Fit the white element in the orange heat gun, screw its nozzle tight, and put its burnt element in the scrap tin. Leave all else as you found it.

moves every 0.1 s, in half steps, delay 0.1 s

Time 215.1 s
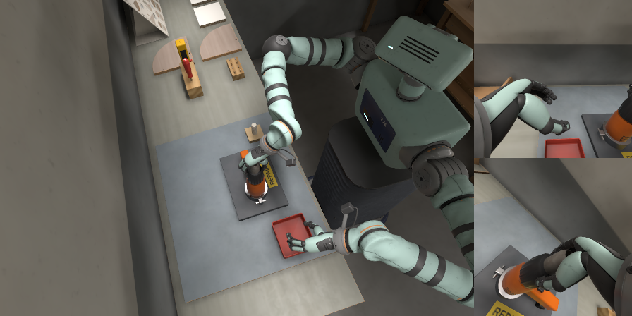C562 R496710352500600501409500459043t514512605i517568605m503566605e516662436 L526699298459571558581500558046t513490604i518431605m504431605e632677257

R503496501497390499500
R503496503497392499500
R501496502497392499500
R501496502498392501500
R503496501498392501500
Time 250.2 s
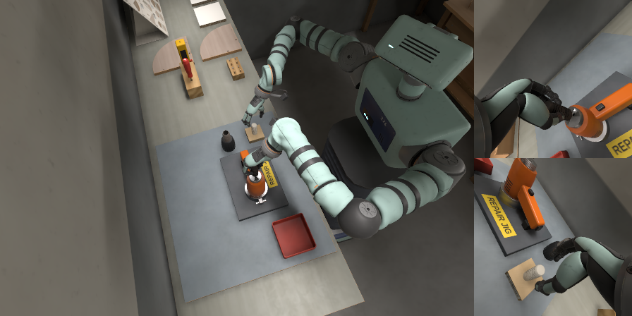C562 R497736421500600499420499439052t513507604i518572605m504571606e542696504 L496707352500600500593500538014t512474604i520450604m502445606e557660296

L504480499t505469485i497518492m502516493
Lm502517492
Lt504472487i500516493m502515493
Lt501479491i503511496m502511495
hold
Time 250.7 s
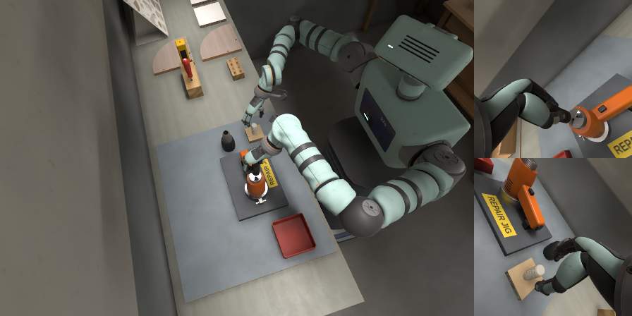C562 R496736420500600500421500439052t513507604i518572605m504571606e542696504 L496704352500600500593500538013t517474604i515449604m502448605e557658296

Lt497479492
hold
R503498497
R502498495
hold
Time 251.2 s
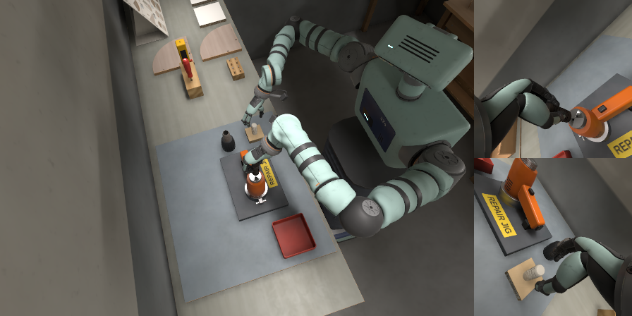C562 R496736420500600500421500439052t513507604i518572605m504571606e542696504 L496704352500600500593500538014t515474604i516450604m503447605e557658296

Lt497478491
L502496499
Rt500502500i500498500m500498499 Lt497479492i501509496m501510495
R502508499t500505500i500495500m500495499 Lt497484494i501506497m501509496
R501522497t500505500i500495500m500495500 Lt497487496i500504499
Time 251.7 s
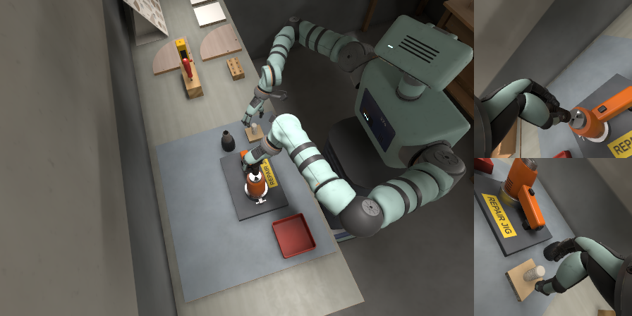C562 R496736420500600500421500439050t513507604i517571605m504570605e542697504 L496704352500600500593500538014t513474604i518451604m503445606e557658296

R501536497t500505500i500495500m500495500 Lt498489497i500502500
R501544497t500504500i500495500m500495500 Lt499490497i500501500m501510496
R503544497t500504500i500495500m500495500 Lt499491498
R502538499t500504500i500495500m500495500 Li499500500m501509497
R502528499t500504500i500495500m500495500 Lt500491498
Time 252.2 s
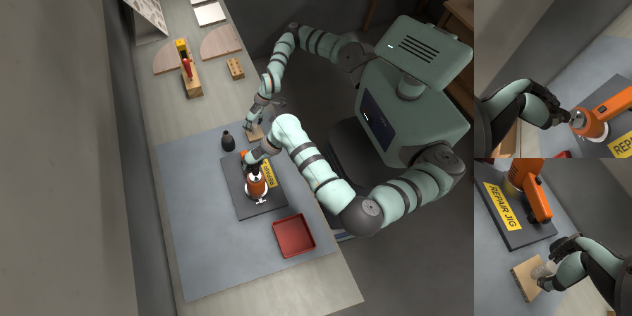C562 R496748420500600500421500439036t513514604i517563605m504562605e543704503 L496704352500600500593499538015t511475604i518450604m504445606e557658296

R504516499t500504500i500495500m500495500 Li500499500m500508497
R504506499t500504500i500495500m500495500 Lt500492498
Rt500504500i500495500m500495500
Rt500504500i500495500m500495500
Rt500504500i500495500m500495500
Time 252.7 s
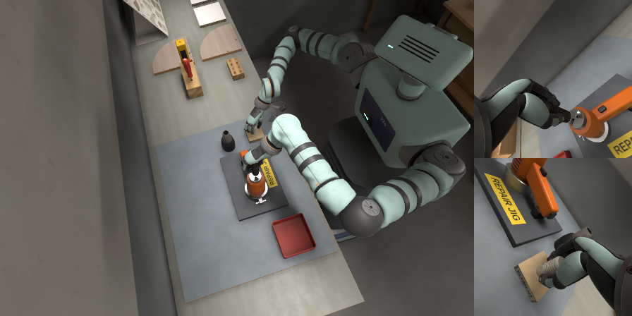C562 R496752420500600500421500439022t513520604i517555605m504555605e543706503 L496704352500600500593500538016t512475604i518449604m503445606e557658296

Rt500504500m499500500
Rt500503499i500498499m500499499 Lt500492498
Rt500508498i500495498m500497499
Rt501511497i500492497m501496498
Rt500509498i500494498m500497499 L503498497501500502500
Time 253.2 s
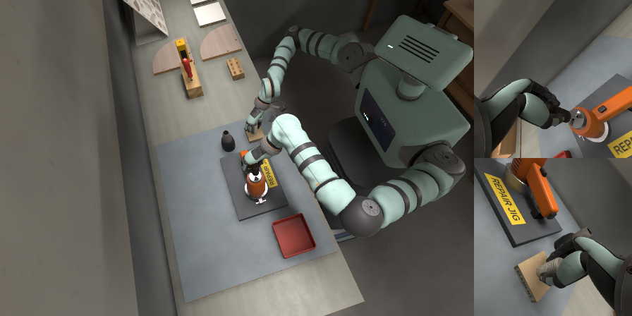C562 R496751420500600500421500439018t513522604i518553605m503553605e543706503 L496704352500600500593499538016t512475604i518449604m503445606e557658296

R502490499t500509498i500494498m500496499 L515496482506498504500
R504480499 L529496462513496508500
R504452494 L544496443521494512500
R502422489 L554498429526492514500t501490497i500501500m500509496
R503406478 L558502423528492514500t501489497i500502500
